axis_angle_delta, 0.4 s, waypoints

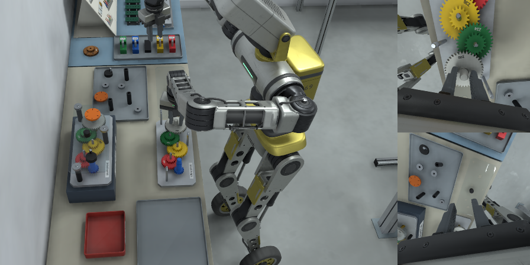R 304 -390 1110, 0 1 -100, -96 -28 0, 33. L 317 -105 935, 0 0 -100, 83 -56 0, 26. Base. Camera 726 1016 2261, -27 -60 -76, -93 36 5

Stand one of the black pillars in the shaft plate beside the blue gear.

right position: 4.9 2.5 -6.6; rotation: -0.04 0.02 1.00 7.8
left position: 0.2 4.2 3.2; rotation: 0.00 -0.01 1.00 6.6
base: 0.0 0.0 0.0
